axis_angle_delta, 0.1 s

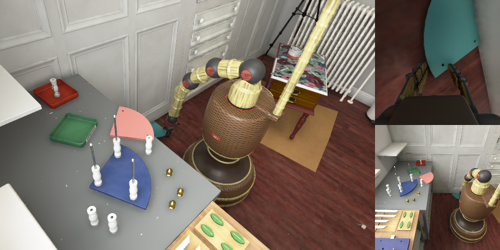R 5 -553 33, -16 -32 -93, -42 -83 36, 60. Base. Camera 1135 440 1628, -59 -41 -70, -67 73 14

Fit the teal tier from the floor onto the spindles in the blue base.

position: 0.1 -0.4 -0.2; rotation: -0.89 -0.02 -0.45 1.0; gripper: 6.0
base: 0.0 0.0 0.0
